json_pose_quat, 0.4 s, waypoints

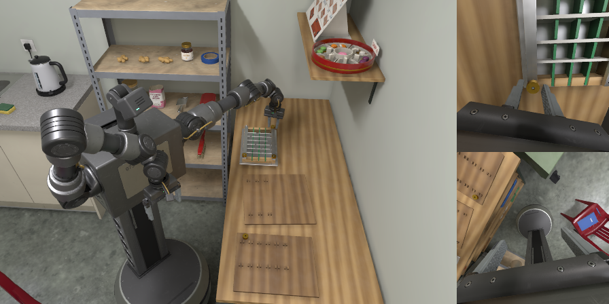R 289 -40 331, 0 0 -100, 0 -100 0, 110. L 31 898 64, 0 0 -100, -90 -44 0, 36. Base. Camera 1005 -411 1268, -54 52 -66, 70 72 -1
{"right": {"position": [0.289, -0.040, 0.331], "rotation": [0.000, 1.000, 0.000, 0.000], "gripper": 0.110}, "left": {"position": [0.031, 0.898, 0.064], "rotation": [0.000, 0.848, -0.530, 0.001], "gripper": 0.036}, "base": [0.000, 0.000, 0.000]}

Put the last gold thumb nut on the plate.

{"right": {"position": [0.289, -0.041, 0.331]}, "left": {"position": [0.031, 0.898, 0.090], "rotation": [0.000, 0.958, -0.285, 0.001]}}
